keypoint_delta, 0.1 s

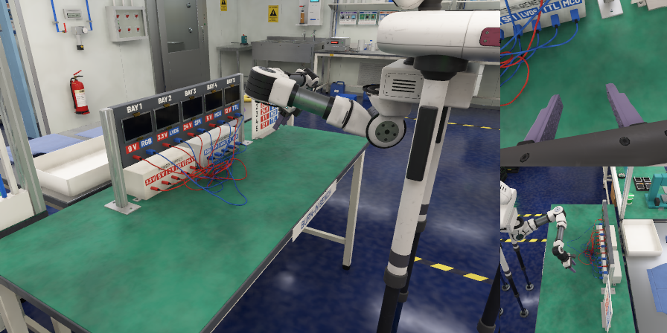R 119 426 1430, -43 86 28, 52 -2 85, 60. Base. Camera 587, 0 39 92, 100 1 0

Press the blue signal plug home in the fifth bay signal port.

R529510472501500499501500498 B500500500
